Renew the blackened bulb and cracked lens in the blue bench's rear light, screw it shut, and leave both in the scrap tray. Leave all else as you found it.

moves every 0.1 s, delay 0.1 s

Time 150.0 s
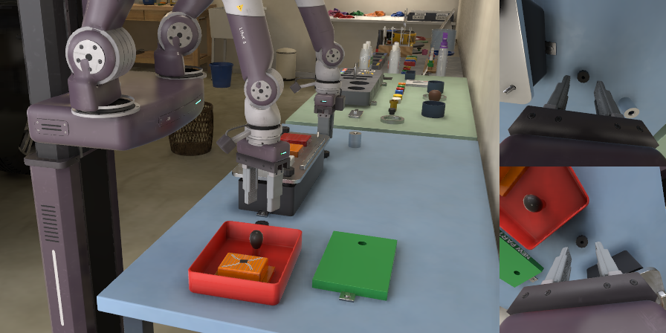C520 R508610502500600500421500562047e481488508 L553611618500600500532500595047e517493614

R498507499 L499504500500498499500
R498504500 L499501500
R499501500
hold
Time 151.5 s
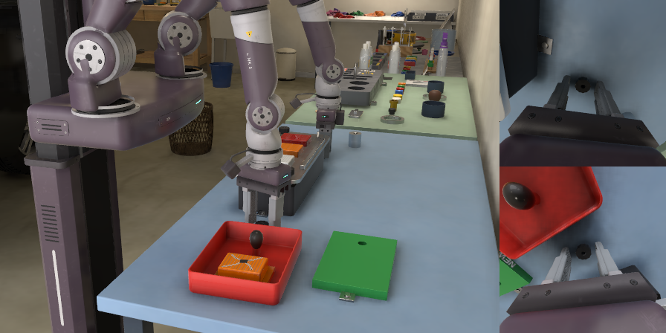C520 R508622502500600500419500558047e488497506 L554621619500600500522500597047e522502615

R499500500500500499460 L499500500500500500460
R499499500500500499460 L499499499500500500460
R499499500500500500460 L499499499500500500462
hold
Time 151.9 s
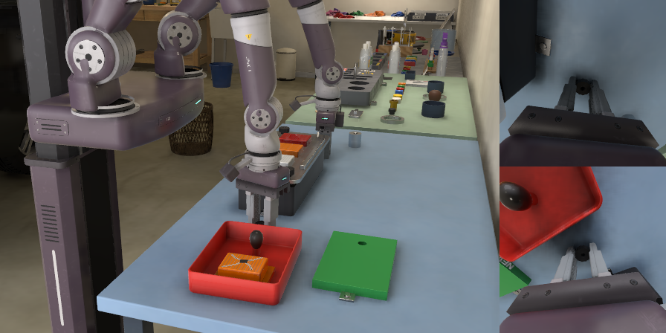C520 R508622502500600500419500558027e488498506 L554622619500600500522500597027e522502615

hold
hold
R499494499 L499492500500499500500
R499488500500499500500 L499484500500496500500
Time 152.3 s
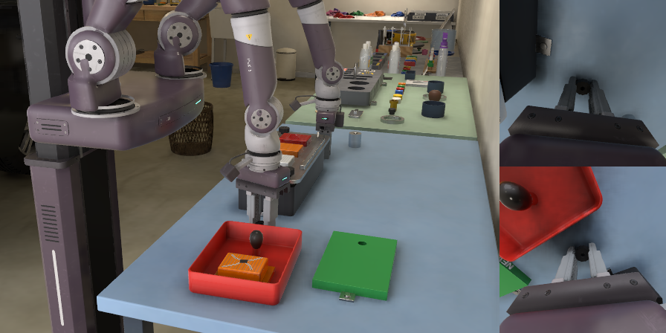C520 R508622502500600500419500558025e488498506 L554622618500600500522500598026e522502615

R499482500500492500500 L499479500501485500500
R498477501501484500500 L498476499501471500500
R498471502501473500500 L498472498500458500500
R498466503500463500500 L498470497500449500500
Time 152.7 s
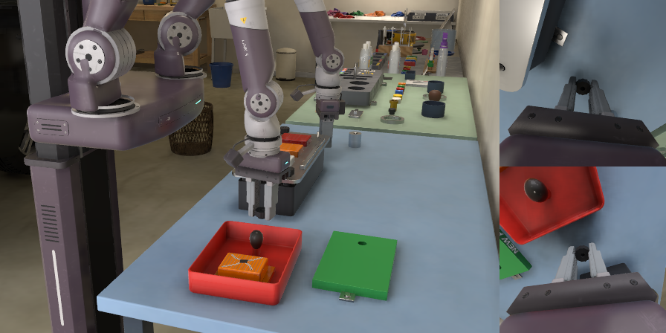C520 R508613502500600500410500543025e484492507 L554612618500600500490500600026e519496614

R497464506500457500500 L498469496500445500500
R497464509500455500500 L497470494500444500500
R496465513501455500500 L497471492500444500500
R495467517501455500500 L496471489500444500500
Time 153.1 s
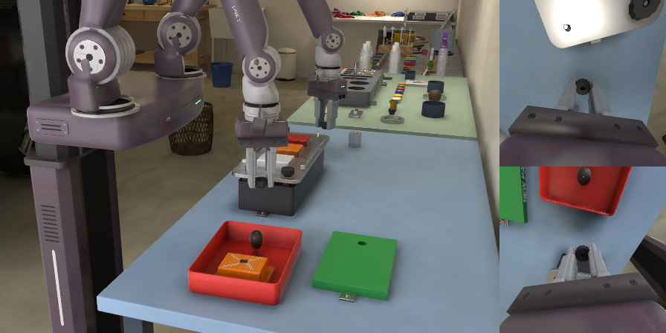C520 R507600505501600499401501488025e474480510 L553601617500600500427500568026e512487613

R493471522501454500500 L495473486500445500500
R491476527500454500500 L493476483500445500500
R490484532500455500500 L491480479500444500500
R490491534501456501500 L491485476500444500500
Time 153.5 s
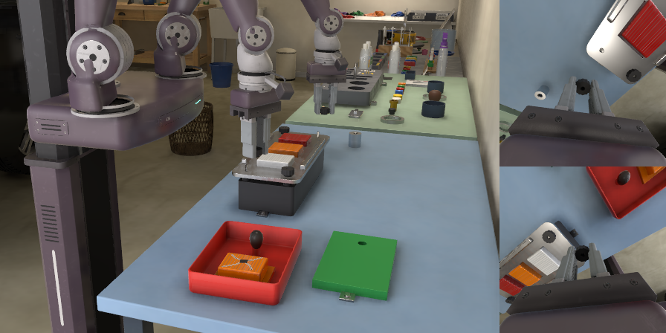C520 R504586516501600499437500422025e464472516 L551588610501600501402501481026e505479609

R491497531501461501500 L491491474499445500500
R492502526501468500500 L491497474499448500500
R494507518501478500500 L491503478500459500500
R495510511501488500500 L493507483500472500500
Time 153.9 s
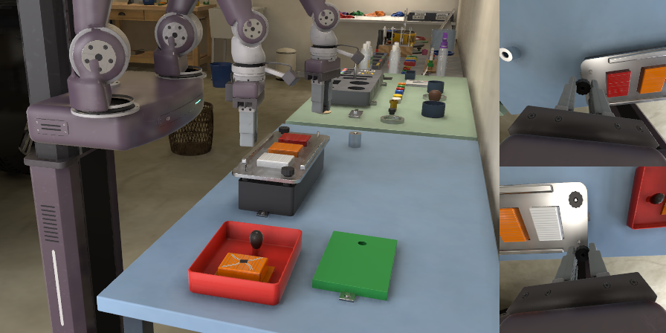C520 R501586528500600499486499401025e461471522 L547586599500600500445500417026e501476604

R498509506501495500500 L496508491500485500500
R499506502 L498506497
L499503500
hold
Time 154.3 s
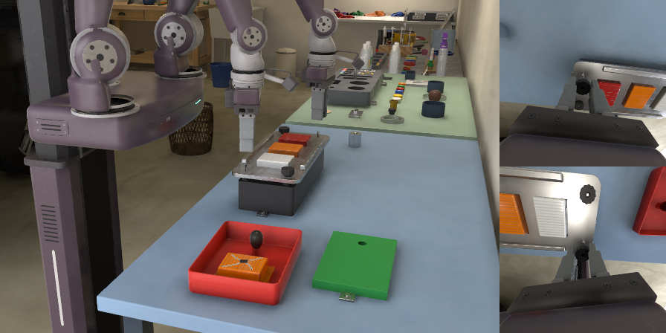C520 R501589531500600500493500400025e464473524 L546589595500600500461500408026e502477601

hold
hold
hold
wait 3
R499503499 L498503499
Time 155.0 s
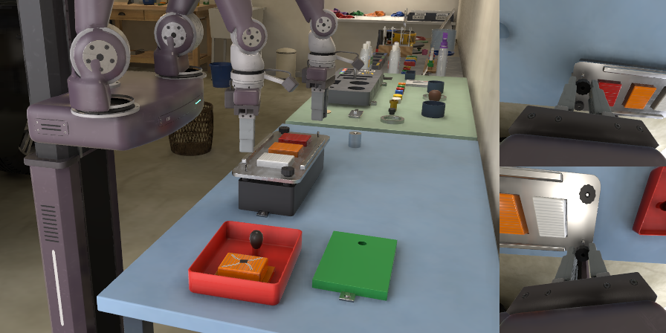C520 R501589531500600500493500400025e464473523 L546589596500600500461500408026e502477601

R499506499 L499507499
R499510499 L500510500
R500512499500501500500 L499511500
R500511500500506499500 L498512500500505500500
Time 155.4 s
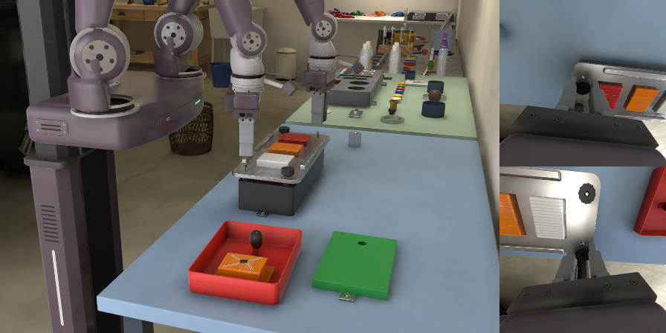C520 R501592530500600500493500400025e466474524 L546592595500600500461500408026e504479601

R499510500500512499500 L499511500499512500500
R498509500500521500500 L499508500499521499500
R499507500499529500500 L499507500500529499500
R499506499499532500500 L498506500500532500500
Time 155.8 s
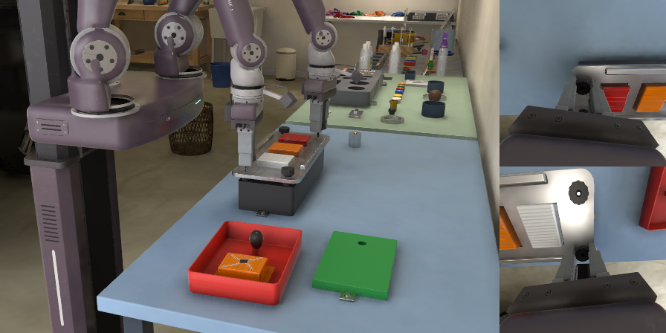C520 R501597530500600500480500402025e469477524 L546597595500600500450500414026e507482601

R499507499500532500500 L499506500500532500500
R499506500500528500500 L500505500500527500500
R499504500500521500500 L499504499500521500500
R500502499500511499500 L499502500500512500500
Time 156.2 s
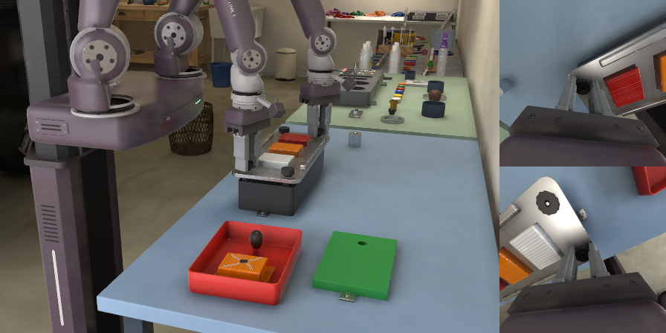C520 R501600530500600500434500425025e472479525 L545600596500600500414500449026e508484600

hold
R500502499500500500500
hold
hold
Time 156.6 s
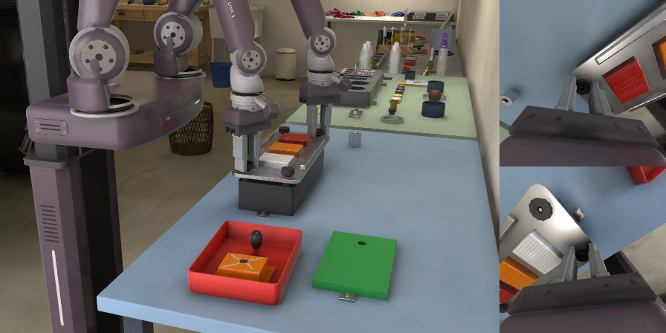C520 R501600530500600500427500432025e472479525 L546600596500600500409500459026e509484600

R499501499500524500500 L499501500500524500500
R499500499499549500500 L499500500500549500500
R499500499499558500500 L499500500500558500500
R499500499499559500500 L499500500500558500500
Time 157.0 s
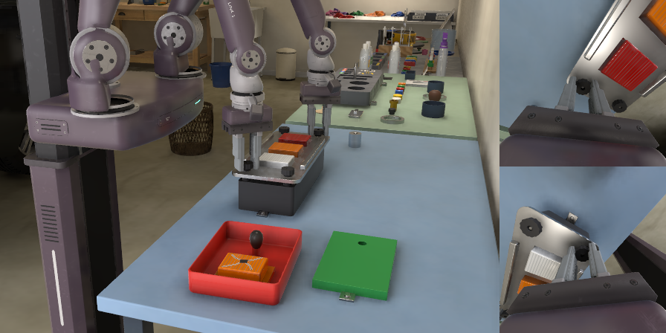C520 R500600530500600500407500462025e472479525 L546600596500600500400500494026e508484600

R499500500500559500500 L499500500500558500500
R499500500500559500500 L499500500500559500500
R499500500499559501500 L499500500500559500500
R499500500500558501500 L499500499500559500500
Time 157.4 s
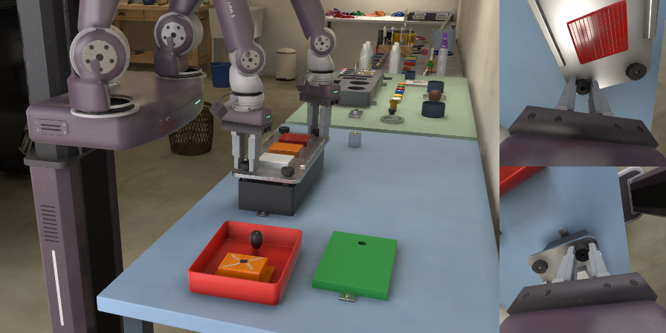C520 R500600530501600500418500558025e472479525 L546600596501600500441500581026e508484600

R500500500500559500500 L499500499500559501500
R500500499499559500500 L499500499500559501500
R500500499500559500500 L499500499500559500500
R500500499500559500500 L499500499500559500500
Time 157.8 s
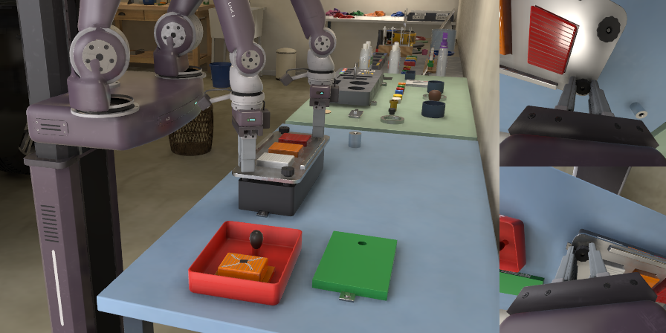C520 R500600531500600500493500600025e472479525 L546600595500600500525500597026e508484600

R500500499499559500500 L499500499500559501500
R500500499499559500500 L499500499500559500500
R500500499499559501500 L499500499500559500500
R500500499500559501500 L499500499500558501500
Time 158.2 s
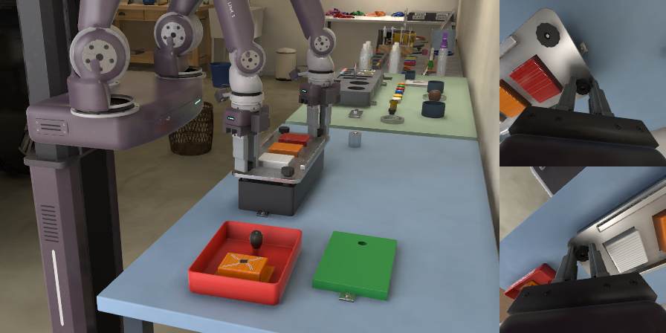C520 R500600531501600500565499576025e472479525 L546600595501600500586499551026e508484600

R500500499500559500500 L499500499500558500500
R499500499499559500500 L499500499500559500500
R499500499500559501500 L499500499500559501500
R499500499500558501500 L499500499500559501500
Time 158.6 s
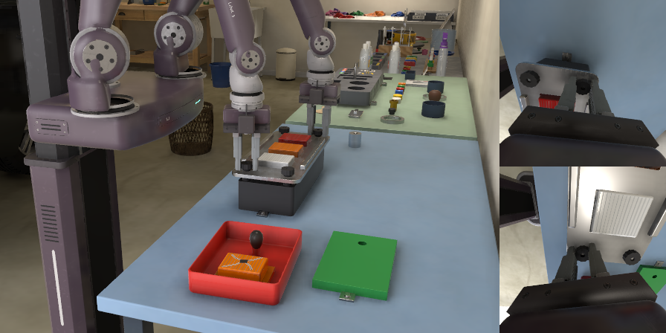C520 R500600531501600500599499485025e472479525 L546600595501600500589499455026e508484600

R499500499500558501500 L499500499500559500500
R499500499500555501500 L499500499500555500500
R499500499500535501500 L499500499500534500500
R499500499500512501513 L499500499500512500511
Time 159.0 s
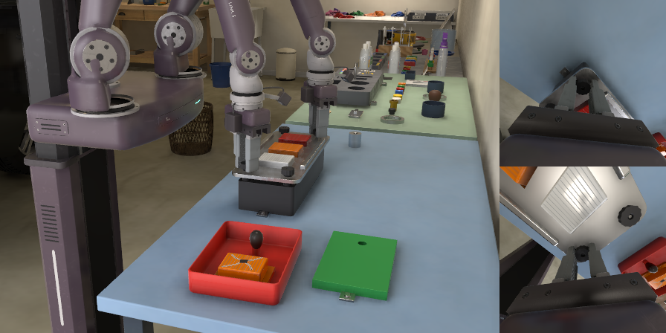C520 R501600531501600500557500418025e472479525 L545600595501600500528500404026e508484600

L499499499
R499499499500496500500 L499499500500496500500
R499499500500476500500 L499498500500475500500
R498499500500454500500 L499498500500454500500
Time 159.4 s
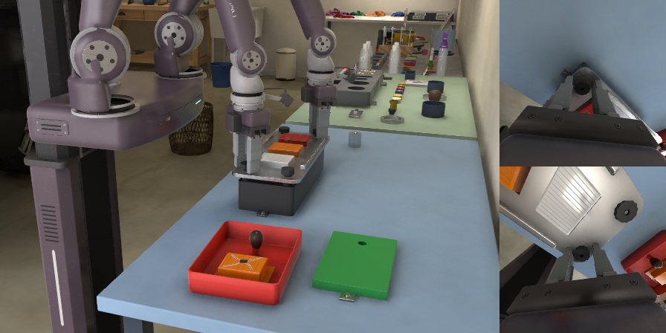C520 R501600530500600500555500417038e472479525 L546600595500600500526500403037e508484600

R499499500500444500500 L499499500500444500500
R499499500501443500500 L499499500500442500500
R499500500501443500500 L499499500500442500500
R499500499500442500500 L499499500501443500500
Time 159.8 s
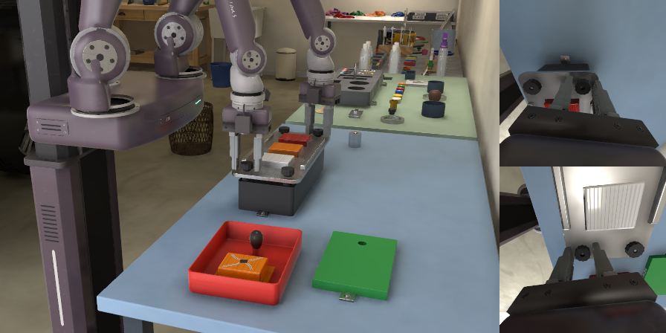C520 R500600530500600500598500479038e472479525 L546600595500600500586499449037e508484600

R499499499500442500500 L499499500501443500500
R499499500501443500500 L499499499500442500500
R499499500501443500500 L499499499500442500500
R499500500500442500500 L499499500500443500500
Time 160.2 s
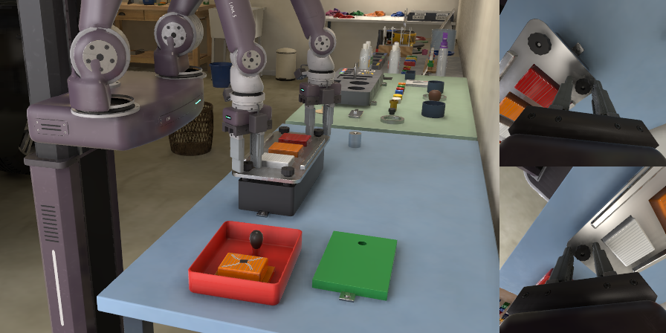C520 R500600530500600500579500561038e472479525 L546600595500600500594500533037e508484600

R499500500500442500500 L499499500500443500500
R499499500501442500500 L499499500500442500500
R499499500501443500500 L499499500500442500500
R499499499500443500500 L499499500500443500500
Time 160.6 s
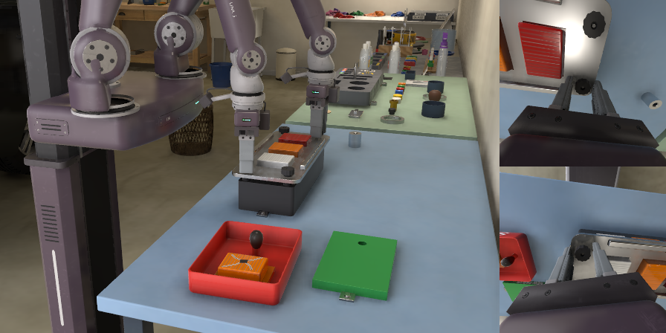C520 R501600530500600500493500600038e472479525 L546600595500600500525500597037e508484600

R499499499500442499500 L499500500500443500500
R499500500501442499500 L499500499500442500500
R499500500500443500500 L499499499500442500500
R499499500500443500500 L499499500500443500500
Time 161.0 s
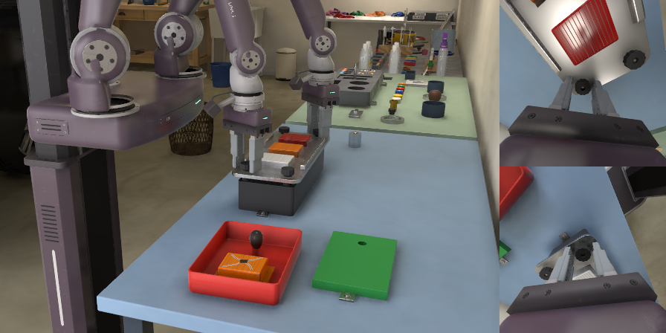C520 R501600530500600500419500559038e472479525 L546600595500600500442500581037e508484600

R499499500500442500500 L499499500501443500500
R499499499500442500500 L499499500501442500500
R499500499501442500500 L499499500500442499500
R499500500501443500500 L499499500500442499500
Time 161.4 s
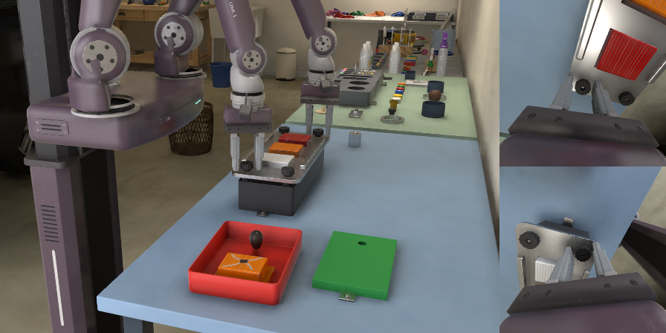C520 R501600530500600500403500476038e472479525 L546600595500600500400500508037e508484600

R499499500500443499500 L499499499500443500500
R499499500500446499500 L499499499500447500500
R499499500500466500500 L499499500500466500500
R499499500500488500462 L499499500500488500463
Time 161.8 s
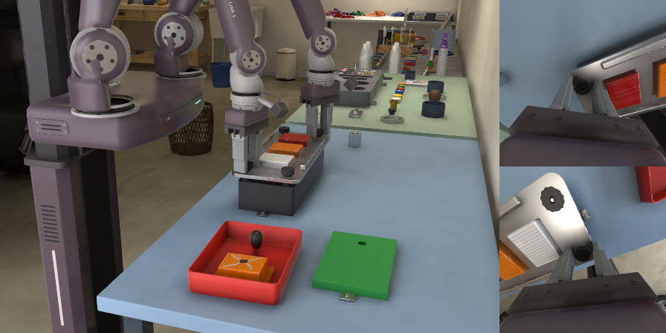C520 R500600530500600500450500413038e472479525 L546600595500600500425500434037e508484600

hold
hold
hold
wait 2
R499500499500525500500 L499499500500524500500
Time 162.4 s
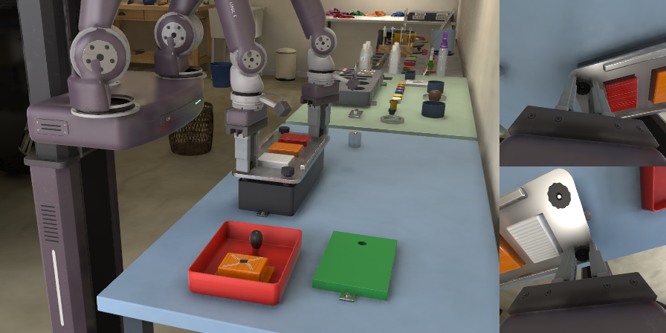C520 R501600530500600500454500411026e472479525 L546600595500600500428500431026e508484601

R499500499500549500500 L499499500500549500500
R499500500500557500500 L499499500500557500500
R499500500500558500500 L499499500500557500500
R499500500500558500500 L499499500500557500500
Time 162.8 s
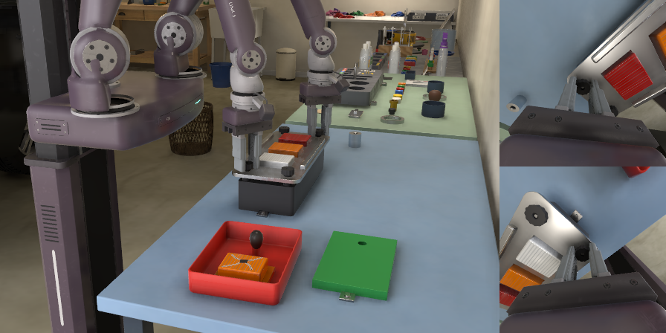C520 R501600530500600500413500451026e472479525 L546600595500600500402500481026e508484600

R499500500499557500500 L499499500500558500500
R499500500499557500500 L499499500499558500500
R499500500500558500500 L499499500499558500500
R499500500500558500500 L499499500500558500500
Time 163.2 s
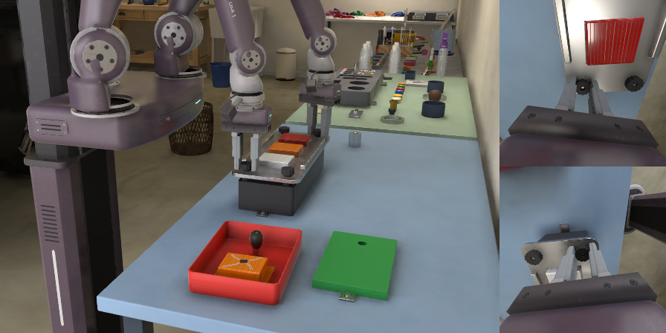C520 R500600530500600500406500535026e472479525 L545600595500600500422500563026e508484600

R500500500500557500500 L499499500500557500500
R500500500500558500500 L499499500500557500500
R500500499499558500500 L499499500499558500500
R500500499499557500500 L499499499499558500500
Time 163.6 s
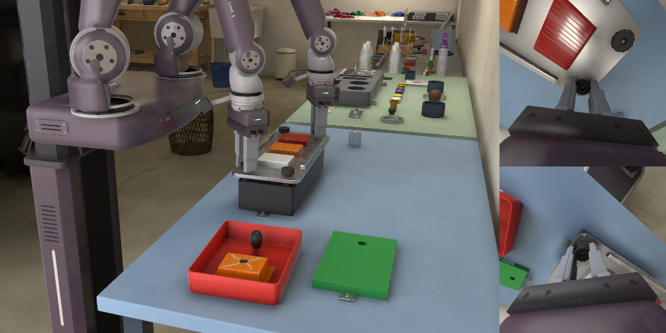C520 R500600531500600500467500594026e472479525 L545600596500600500498500600026e508484600

R500500499499557500500 L499499499499558500500
R500500499499558500500 L499499499499557500500
R500500499499558501500 L499499499499557500500
R500500499499558501500 L499499499499558500500
